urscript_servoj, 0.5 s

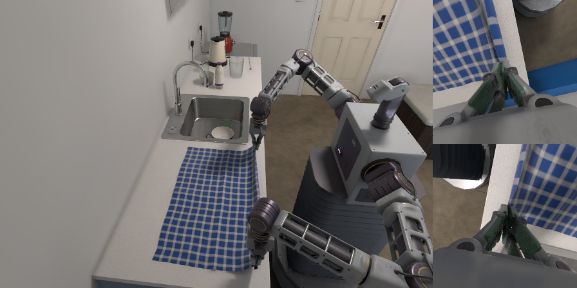R joints 125 43 -119 115 -68 77 -27, 485 -140 989, -1 -1 -100, 100 0 -1, 3. L joints 122 83 -115 110 -84 95 -64, 484 455 990, -1 0 -100, -100 1 1, 3. Torso joints 282. Camera 566 908 1844, 9 -77 -64, -99 -11 0
servoj([2.1832, 0.7459, -2.0832, 2.0016, -1.1940, 1.3413, -0.4760]) # right
rq_move(249) # right
servoj([2.1356, 1.4423, -2.0129, 1.9126, -1.4643, 1.6619, -1.1226]) # left
rq_move(249) # left
set_torso([0.282])

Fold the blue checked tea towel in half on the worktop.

servoj([2.1229, 0.7253, -2.1350, 1.9809, -1.2505, 1.2556, -0.4749]) # right
rq_move(243) # right
servoj([2.0577, 1.4219, -2.0419, 1.8976, -1.5104, 1.5619, -1.1179]) # left
rq_move(242) # left
